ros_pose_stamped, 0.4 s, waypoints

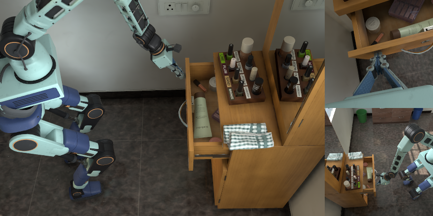R 572 -37 698, 46 -15 -88, -30 -95 1, 0. Base. Camera 281 -912 1817, 12 55 -83, 95 -30 -6
pose: {position: {x: 0.5723, y: -0.0374, z: 0.6978}, orientation: {x: 0.957, y: -0.146, z: 0.245, w: 0.042}}
gripper: {position: 0.0000}
base: {forward: 0.0000, left: 0.0000, turn_left: 0.000}

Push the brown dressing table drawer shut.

pose: {position: {x: 0.6629, y: -0.0674, z: 0.6963}, orientation: {x: 0.950, y: -0.145, z: 0.272, w: 0.046}}
gripper: {position: 0.0004}
base: {forward: -0.0002, left: 0.0000, turn_left: 0.000}
